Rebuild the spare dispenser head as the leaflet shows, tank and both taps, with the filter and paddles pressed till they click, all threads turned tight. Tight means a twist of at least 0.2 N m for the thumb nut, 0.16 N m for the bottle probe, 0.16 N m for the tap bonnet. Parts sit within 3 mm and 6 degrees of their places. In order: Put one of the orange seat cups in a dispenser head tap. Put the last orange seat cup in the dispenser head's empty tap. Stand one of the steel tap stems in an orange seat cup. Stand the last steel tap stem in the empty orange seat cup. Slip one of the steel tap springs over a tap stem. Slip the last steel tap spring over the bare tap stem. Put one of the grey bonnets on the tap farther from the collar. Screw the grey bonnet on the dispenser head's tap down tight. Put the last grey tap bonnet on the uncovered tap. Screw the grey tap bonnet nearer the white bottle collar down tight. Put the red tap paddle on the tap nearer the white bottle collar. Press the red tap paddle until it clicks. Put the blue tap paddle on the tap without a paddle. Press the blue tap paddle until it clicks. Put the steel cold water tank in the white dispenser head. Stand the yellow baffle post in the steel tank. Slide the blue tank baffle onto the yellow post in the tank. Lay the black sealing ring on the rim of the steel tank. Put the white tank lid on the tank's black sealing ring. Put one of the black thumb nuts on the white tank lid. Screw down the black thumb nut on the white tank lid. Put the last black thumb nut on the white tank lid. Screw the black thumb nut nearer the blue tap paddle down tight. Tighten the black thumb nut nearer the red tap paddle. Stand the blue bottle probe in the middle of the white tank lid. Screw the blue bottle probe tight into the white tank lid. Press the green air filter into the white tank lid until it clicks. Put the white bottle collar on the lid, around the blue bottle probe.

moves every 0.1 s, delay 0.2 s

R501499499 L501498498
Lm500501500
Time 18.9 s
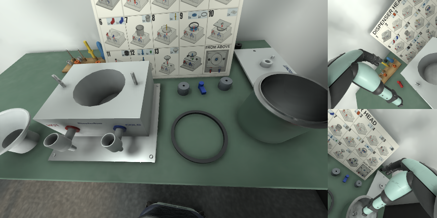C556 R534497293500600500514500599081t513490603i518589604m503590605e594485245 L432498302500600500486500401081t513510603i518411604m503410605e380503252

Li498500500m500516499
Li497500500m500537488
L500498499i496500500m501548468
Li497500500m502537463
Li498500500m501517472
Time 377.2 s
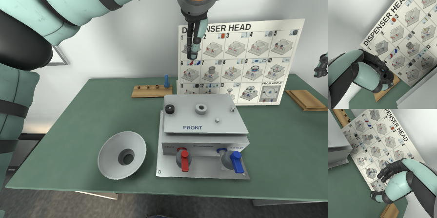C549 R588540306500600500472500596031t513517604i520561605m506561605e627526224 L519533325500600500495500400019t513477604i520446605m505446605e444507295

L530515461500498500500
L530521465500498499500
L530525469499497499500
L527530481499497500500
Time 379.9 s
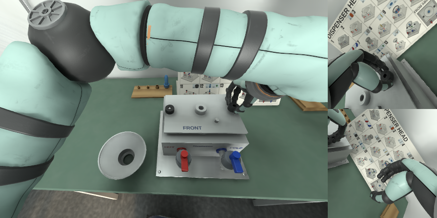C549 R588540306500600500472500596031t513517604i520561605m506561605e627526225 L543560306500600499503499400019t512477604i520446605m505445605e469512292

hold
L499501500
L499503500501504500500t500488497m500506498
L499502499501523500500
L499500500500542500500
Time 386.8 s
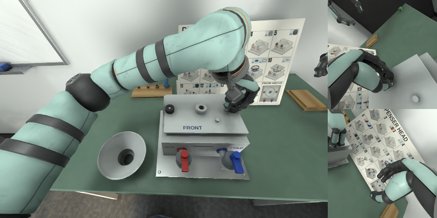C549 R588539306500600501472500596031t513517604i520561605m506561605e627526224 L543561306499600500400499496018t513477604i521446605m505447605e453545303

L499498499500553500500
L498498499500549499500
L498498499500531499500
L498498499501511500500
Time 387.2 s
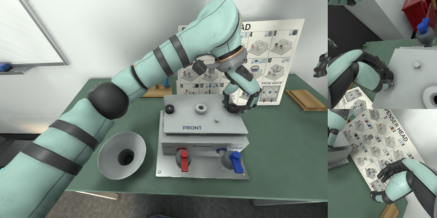C549 R588540306500600500472500596031t513517604i520561605m506561605e627526224 L543561306500600499427501569018t513477604i520445606m505446605e466545300

L498498499
Lt499487496i499509497
Lt499490498i499507498m500505498
L498498499500500500500t500497499i500502499m500502499
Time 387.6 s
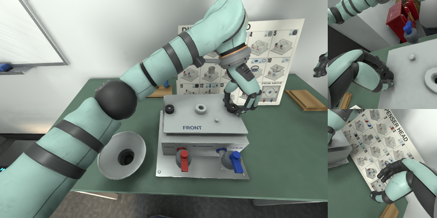C549 R588540306500600500472500596031t513517604i520561605m506561605e627526225 L543561306500600500435500576018t513477604i520446606m505447605e468544299

L498498500500498500500t500501500i500499500m500499500
L498498500501478500500i500498500m500499500
L498498499501457501500t500502500i499498500m500498500e469513510
L498498499500448500500t500503500i499498500m500498500
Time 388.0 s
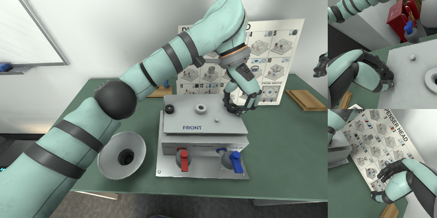C549 R588540306500600501472500596031t513517604i520561605m506561605e626526225 L543561306500600500425500566022t513478604i521444606m505445605e464545300

L499498499500446499500t500505500i499494500m500495500
L499499499500445499500t500503500
L499498498500446499500i500497499e488479502
L499498498500447499500
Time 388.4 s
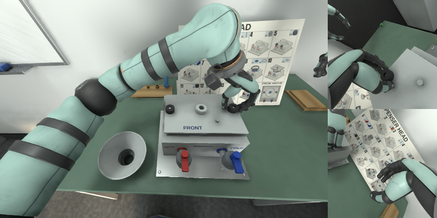C549 R588540306500600500472500596031t513517604i520561605m506561605e627526224 L543561306499600500401499490030t513482604i520438606m505440606e452543303

L499498498500446499500i500501500
L499498498500445499500
L500498498500446500500t500497500i500502500m500504499
L500497499500446500500t500495500i500506500m500506500
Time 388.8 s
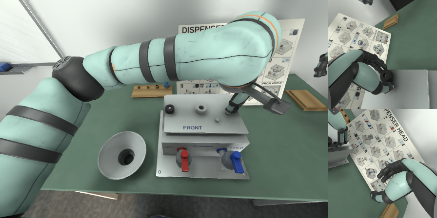C549 R588540306500600500472500596031t513517604i520561605m506561605e627526224 L543561306500600499440500420031t513482604i520438605m505439606e455526301

L499497499501450500500
L498497499501470500500t500496500i500505500m500505500
L499498499500494501500t500501500i500506500m500506500
L499499499500522501500i500505500m500501500e485522515
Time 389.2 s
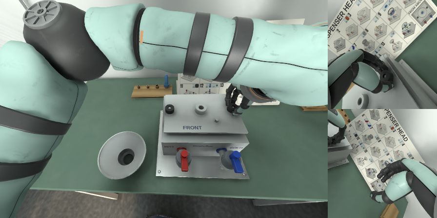C549 R588540306500600501472500596031t513517604i520561605m506561605e626526225 L543561307501600500502500400023t512480605i520444605m505444606e468511291

L499499499500543500500t501499500i500502500m500501500
L498499499499552500500t501493499i500502499m500503498
L498498498499554500500t501487497i499504498m500506497
L499498498500554499500t500484496i499507497m500507497
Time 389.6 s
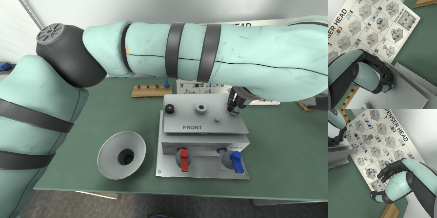C549 R588539306500600500472500596031t513517604i520561605m506561605e627526224 L543561306499600500451499413021t513480605i520446606m505446606e458523299

L499498499500554499500t500486496
L499498499500554499500i499508498
L499498499499553499500m500508497
L499498499499553500500t499487497e519523496
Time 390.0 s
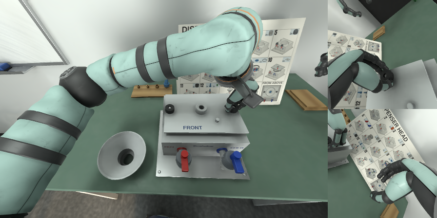C549 R588539306500600501472500596031t513517604i520561605m506561605e627525224 L543561306499600500403499476019t513478604i520446605m505446605e451541303

L499498499500554500500
L498498499500554499500
L498498499499550499500t499490498i499506498m500506498
L499498499500531500500t500497499i500502499m500502499
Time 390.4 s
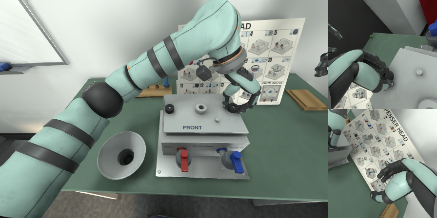C549 R588539306500600500472500596031t513517604i520561605m506561605e627525224 L543561306500600500422500563019t513477604i520445606m506446606e462546301

L498498499501508500500t501501500i500499500m500500499
L498498499501480501500t500501500m500499500
L498498500500457501500t500502500i500498500m500498500
L498498500500447500500t500502500i500498500m500498500
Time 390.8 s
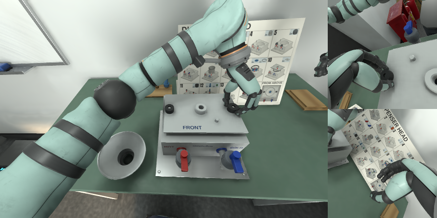C549 R588539306500600500472500596031t513517604i520561605m506561605e626526225 L543561306499600500425500566022t513479605i520444606m506445605e465544300

L498499499500445499500t500505500i499494500m500494500e470499507
L499498498501445499500t500503500
L500498498501445499500
L499498498500446499500i500500499m500499500
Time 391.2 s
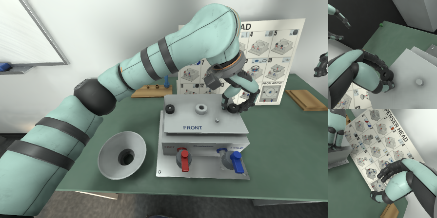C549 R588540306500600501472500596031t513517604i520561605m506561605e627526224 L543561306499600500400499490030t513482605i520439606m506440606e452543303

L499498499500446499500e511465494
L499498499500446499500i500501500
L500498498500446500500t500496500i500502501m500504500
L499498498500446500500t500494500i500504501m500506500
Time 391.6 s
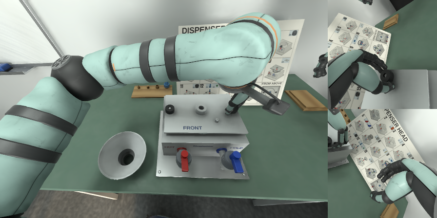C549 R588540306500600500472500596031t513517604i520561605m506561605e627526225 L543562306500600500440500420032t513483605i520439605m506438606e455526301

L499497499501450500500i500506500m500506500
L499497499501469500500t500495500i500507500m500506500
L499498499500494500500t500500499i500507500m500506500
L498499500500522500500i500507499m500501499
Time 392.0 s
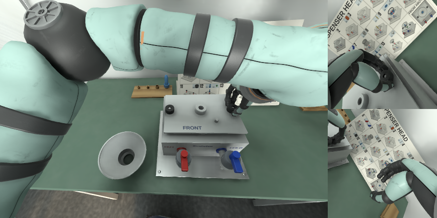C548 R588540307500600501472500596031t513517604i520561605m506561605e626526225 L543561307500600500503500400022t512479605i520444606m506444606e468510291

L498499499500544500500t501494498i500503498m499503498
L499499498500552500500t501487497i499503498m499504497
L499499498500554500500t501483496i499505498m500506498e471552521
L499498499500554500500i499507498
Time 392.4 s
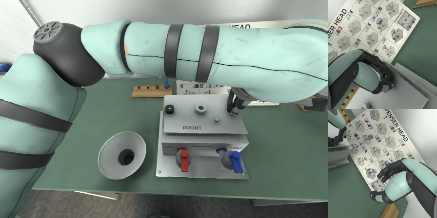C549 R588540306500600500472500596031t513517604i520561605m506561605e627526225 L543562306500600500451500413020t513479604i520446605m505446605e458522299

L499498499499554500500t500486497m500506498
L499499499499554499500
L499499500499554499500e507534500
L499498500500553499500
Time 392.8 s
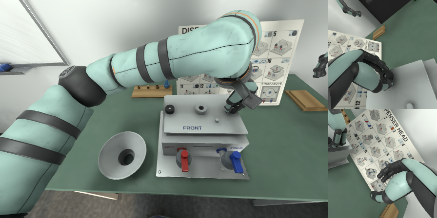C549 R588540306500600501472500596031t513517604i520561605m506561605e627526224 L543562306499600500403499477018t513477604i520446605m505446605e451541303

L499498499500553499500
L499499499499553500500
L499498499499550500500
L499498499500531500500t498488496
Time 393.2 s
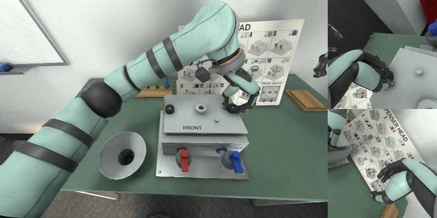C549 R588540306500600500472500596031t513517604i520561605m506561605e627526225 L543562306500600500416500554018t514476604i521445605m505446605e461546301

L499498499500511500500
hold
hold
L499498499501501500500t499492498i499506498m500504498
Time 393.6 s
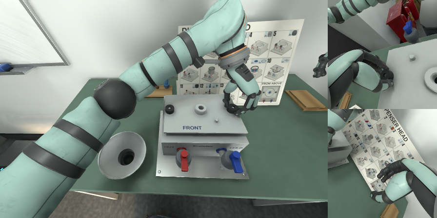C549 R588540306500600500472500596031t513517604i520561605m506561605e627526225 L543561306500600499435501576018t513477604i521445605m505446605e468543299

L498498499501498500500t500497500i500502500m500502500
L498498499500478501500t500501500i500499500m500499500
L499498500500456501500t500501500i500498500m500499500
L498499500500447500500t500501500i500498500m500498500e465508510
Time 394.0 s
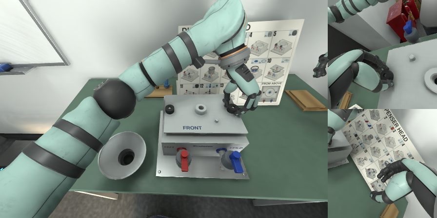C549 R588540306500600501472500596031t513517604i520561605m506561605e626526225 L543561306499600500425500566020t513478605i521445606m505445606e464544300

L498499499500446499500t501502500i500498500m500498500
L499498498500446499500t501504500i499495500m500494500
L499498498500445499500e488476501
L499498498500446499500t500502500i499497500m500496500
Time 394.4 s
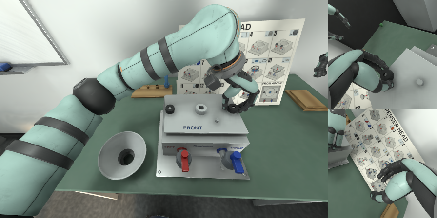C549 R588540306500600500472500596031t513517604i520561605m506561605e627526224 L543561306499600500400499491026t513480605i521441606m505442606e452542303

L499498498500446499500m500499500
L499498498500446500500i500501500
L500498499500446500500t499496500i500504500m500504500
L500498499500446500500t500495500i500506500m500506500
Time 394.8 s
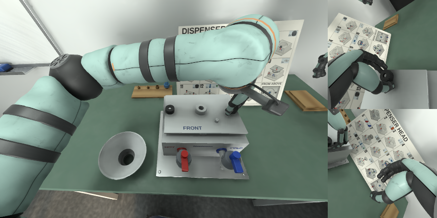C548 R588540306500600500472500596031t513517604i520561605m506561605e627526225 L543562306500600499440499420031t513482605i520438606m505438606e455525301

L499498499501450500500t500495500i500507500
L498497499501469501500t500501500i500507500m500506500
L499498499500494501500t500501500i500507500m500506500
L499499499500522500500i500502500m500506500
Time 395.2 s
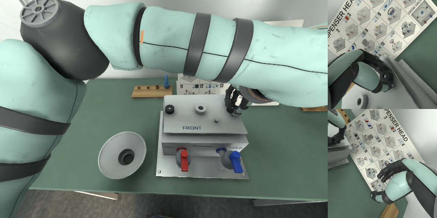C548 R588540307500600501472500596031t513517604i520561605m506561605e626526225 L543562307500600500503500400022t512480605i520445606m505444606e469510291

L498499498500544500500t501495499i499503499m500501499e467538528
L498499498500552500500t501489498i499505498m500503498
L499499498499554500500t501485496i499508497m500505497
L499498498499554500500i499509497m500506497
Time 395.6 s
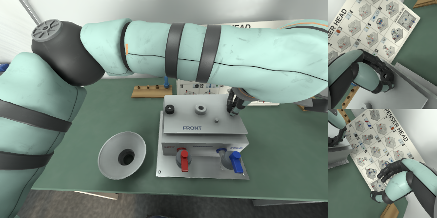C549 R588540306500600500472500596031t513517604i520561605m506561605e627526224 L543561306500600500451500413020t513479604i520446606m505447605e458522299

L499498499500554499500
L499498499500554499500t501488497i498509497
L498498499499553499500e507533500
L499498499499553500500
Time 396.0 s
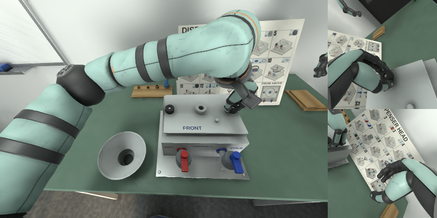C549 R588540306500600501472500596031t513517604i520561605m506561605e627526224 L543561306499600500403499476018t513478604i521446606m505447605e451540303

L498498499500554500500
L498498499500554499500
L498498499500550499500t500491498i499508498m500505498
L498498499500531499500t500497499i500503499m500502499
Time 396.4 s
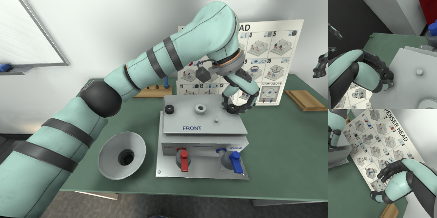C549 R588540306500600500472500596031t513517604i520561605m506561605e627526224 L543562306500600499416500555018t513477604i521446606m505446605e461545301

L498498499501508500500t500501500i500499500m500499500
L498498499501480501500t500502500
L498498499501457501500t500502500i499498500m500498500
L498498499500447500500t500503500i500498500m500498500e465506510
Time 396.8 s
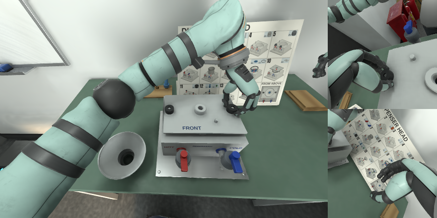C548 R588540306500600501472500596031t513517604i520561605m506561605e626526225 L543562306500600500425500566022t513479604i521444606m505445605e464544300

L498499499500445499500t500505500i499494499m500495499
L499498499500445499500t500503500m500495499
L500498499500445499500m500496500e489476501
L500498498500446499500i500499500
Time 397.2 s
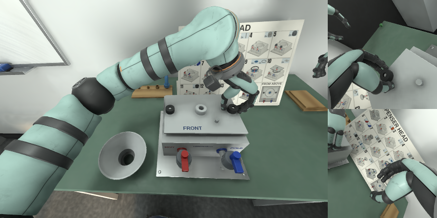C549 R588540306500600500472500596031t513517604i520561605m506561605e627526224 L543562306499600500400499491030t513483604i520439605m505440605e451541303

L499498498501446499500
L499498499501446500500i500501500
L499498499500446500500t500497500i500502500m500503500
L499498498500446500500t500495500i500505500m500505500
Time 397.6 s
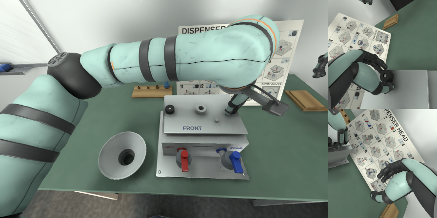C548 R588540306500600500472500596031t513517604i520561605m506561605e627526225 L543562307500600500440500420032t513483604i520438605m505438605e455525300

L499498498501450500500
L499497499501469500500t500496500i500505500m500505500
L499498499501494500500t500501500i500505500m500505500
L498499499500522500500i500505500m500505500
